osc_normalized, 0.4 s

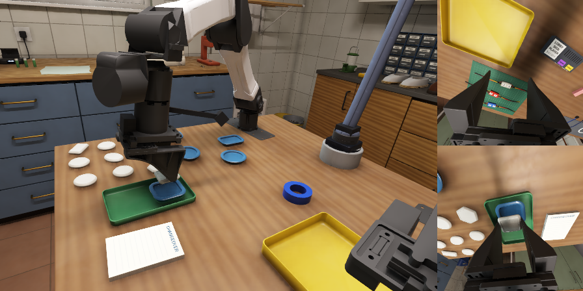R 448 -112 55, 12 -2 -99, 12 99 0, 41. L 398 294 121, -3 -5 -100, -9 100 -5, 75. Camera 646 284 326, -56 -70 -44, -80 60 6

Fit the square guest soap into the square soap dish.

[0.002, 0.012, -0.010, 0.002, 0.014, 0.003, 0.18, 0.000, -0.001, 0.000, 0.000, 0.000, 0.000, -1.00]
